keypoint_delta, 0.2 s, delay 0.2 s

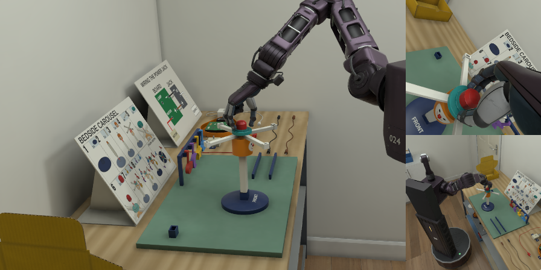R 77 468 1385, 1 100 0, -99 1 -16, 36, tips 13 15 104, 20 63 105, 6 64 106, -8 34 51, -18 33 47. Base. Camera 730, -2 34 94, 100 7 0

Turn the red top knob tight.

R499499501486501534510500467t500500500i500500500m500500500r500500503l500500501 B500500500
